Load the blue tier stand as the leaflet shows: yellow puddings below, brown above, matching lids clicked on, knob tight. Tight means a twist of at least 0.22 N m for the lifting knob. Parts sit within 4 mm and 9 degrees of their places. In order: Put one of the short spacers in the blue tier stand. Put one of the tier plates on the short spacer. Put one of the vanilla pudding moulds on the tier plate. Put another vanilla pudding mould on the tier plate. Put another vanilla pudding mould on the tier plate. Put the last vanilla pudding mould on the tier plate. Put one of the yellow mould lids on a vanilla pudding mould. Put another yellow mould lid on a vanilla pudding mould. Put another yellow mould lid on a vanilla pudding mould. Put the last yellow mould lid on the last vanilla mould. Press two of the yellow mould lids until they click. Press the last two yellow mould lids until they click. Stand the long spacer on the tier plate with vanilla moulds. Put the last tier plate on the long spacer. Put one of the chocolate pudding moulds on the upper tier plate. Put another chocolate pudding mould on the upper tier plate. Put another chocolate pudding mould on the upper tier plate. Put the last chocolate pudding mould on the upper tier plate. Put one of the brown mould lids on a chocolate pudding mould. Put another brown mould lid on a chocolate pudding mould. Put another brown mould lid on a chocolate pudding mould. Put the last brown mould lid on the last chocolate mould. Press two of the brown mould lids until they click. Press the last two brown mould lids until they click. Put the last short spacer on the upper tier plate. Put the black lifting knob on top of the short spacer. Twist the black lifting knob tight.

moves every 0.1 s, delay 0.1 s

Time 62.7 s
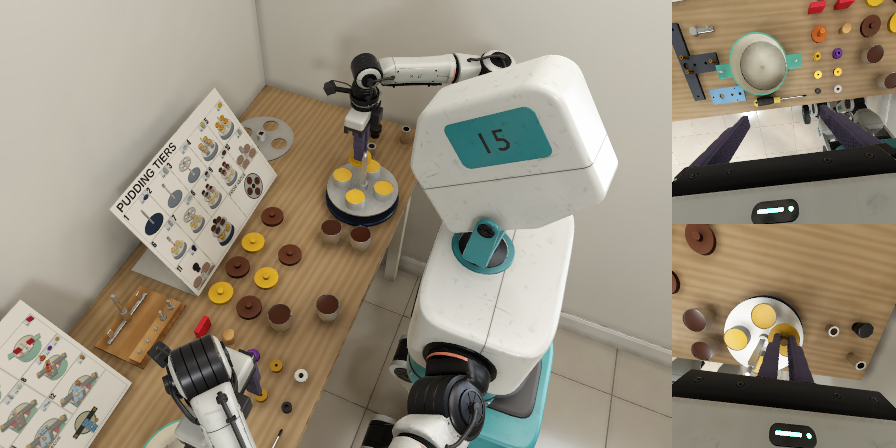C554 R517756492499600500539500592014e592696500 L457720308500600500538500592128e492686251

R513513500
R504509500
R501503500
hold
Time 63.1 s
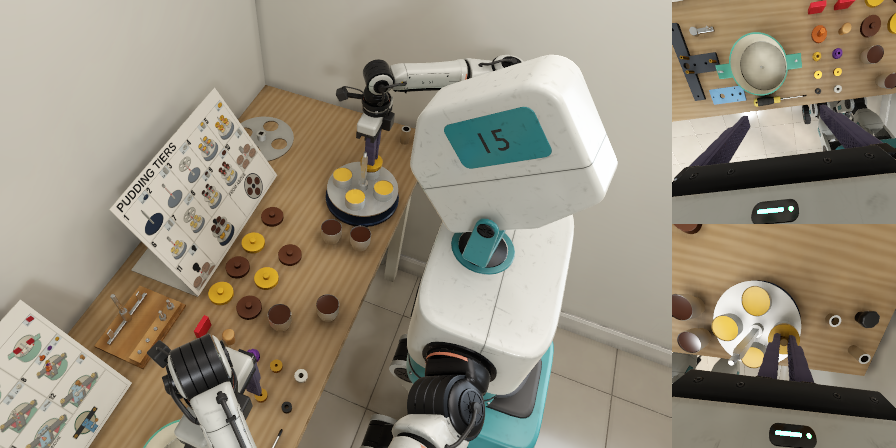C554 R521759492500600500539500592014e595698500 L457720308500600500538500592128e492686251

hold
R499504500
R499508500
R499508501
R500506500
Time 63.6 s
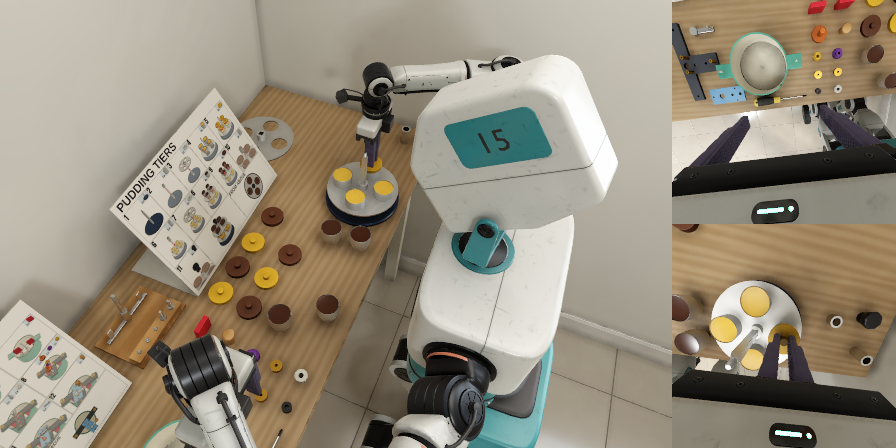C554 R521762493500600500539500592014e595698500 L457720308500600500538500592128e492686251

hold
R500501500
hold
hold
R500500500500500500519
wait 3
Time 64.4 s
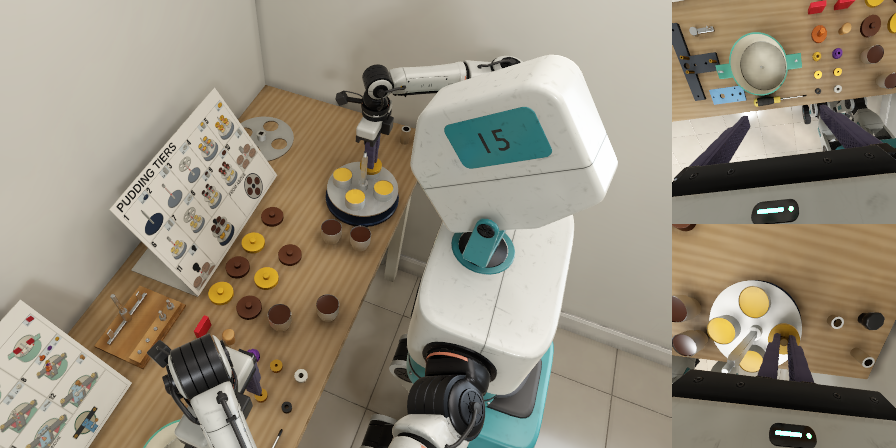C554 R521763493500600500539500592014e595698500 L457720308500600500538500592128e492686251

hold
hold
R500498500
R500489500
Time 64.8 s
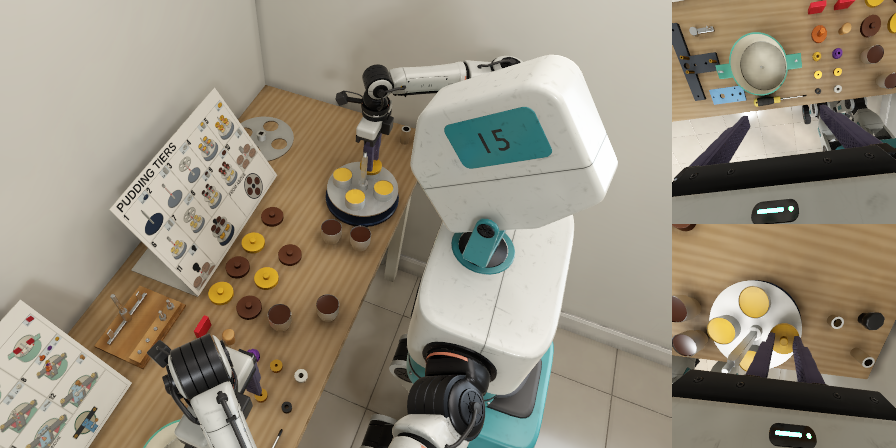C554 R521763493500600500539500592033e595698500 L457720308500600500538500592128e492686251

R499478500
R495467499
R487461499e485487501
R472473497500503500500e470484501
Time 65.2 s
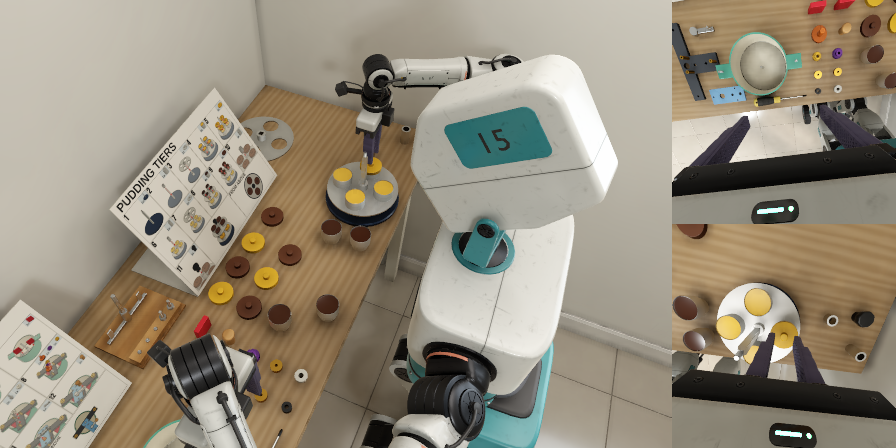C554 R519751492500600500539500592033e592695500 L457720308500600500538500592128e492686251

R458491495500506500503e457484499
R451505495500507499500e453491497
R450511495500506500500e452494494
R450514495500506501500
